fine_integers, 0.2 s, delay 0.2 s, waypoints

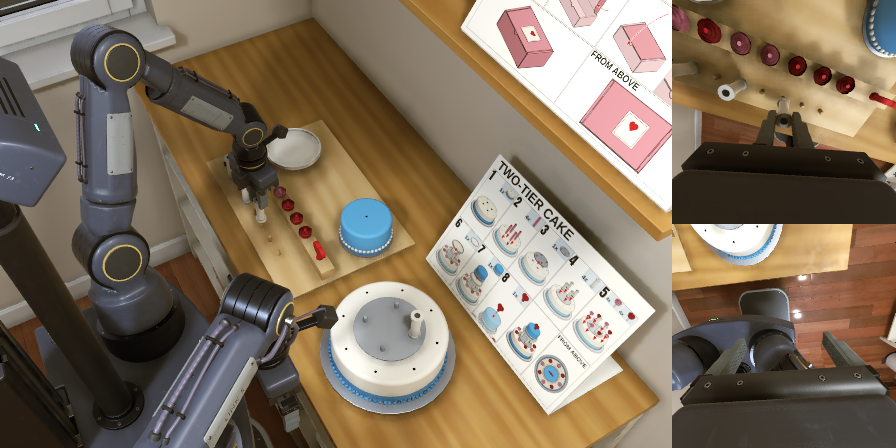R 200 -199 333, 0 0 -100, 0 -100 0, 110. L 383 324 111, 1 -1 -100, 25 -97 1, 22. Base. Camera 95 -614 1238, 28 55 -78, 88 -47 -1
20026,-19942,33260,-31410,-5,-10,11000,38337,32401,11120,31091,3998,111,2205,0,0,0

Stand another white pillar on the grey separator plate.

20007,-19973,33259,-31419,2,14,11000,40353,26431,16833,31308,2368,21,0,22,-29,4
